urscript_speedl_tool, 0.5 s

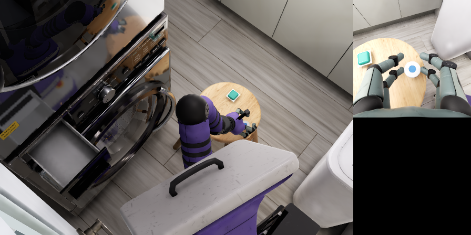R 357 1604 694, 63 70 35, 48 0 -87, 32, tips 18 -24 147, 18 24 146, -18 26 147, -18 -26 147. Camera 2112, 3 91 41, 100 -4 0

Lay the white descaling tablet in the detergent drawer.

speedl(in_tool([0.011, 0.001, -0.011, 0.00, 0.00, 0.00]), a=5)
rq_move(190)
set_thumb([0.000, 0.000, 0.000])
set_index([0.000, 0.000, 0.000])
set_middle([0.000, -0.004, -0.001])
set_ring([0.000, 0.004, 0.000])
